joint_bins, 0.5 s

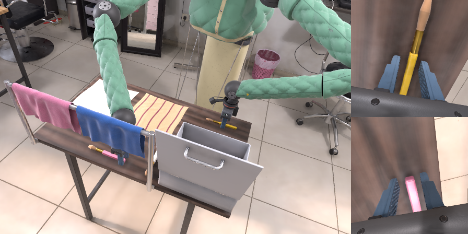R joints 75 8 -104 63 79 -63 -47, 897 97 777, 10 3 -99, 95 28 10, 34. L joints 68 67 -116 133 48 -65 4, 420 312 775, 0 1 -100, -96 -28 0, 31. Torso joints 781. Camera 1330 587 1653, -62 -38 -69, -60 80 10

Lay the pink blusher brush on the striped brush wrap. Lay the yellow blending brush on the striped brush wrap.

128 128 128 129 127 129 129 45 128 128 128 128 129 129 127 48 128
